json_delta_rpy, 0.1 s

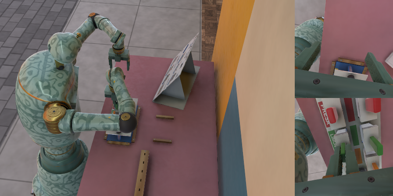R 358 -15 958, -1 0 -100, 97 -22 -1, 8. L 384 259 991, -1 1 -100, 98 -22 -1, 90. Base. Camera 386 -1251 2244, 8 70 -71, 100 -10 1

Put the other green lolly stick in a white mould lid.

{"right": {"position": {"x": -0.1, "y": 0.0, "z": 0.0}, "rotation": {"roll": 0.2, "pitch": -0.4, "yaw": 0.0}, "grip": 0.20}}
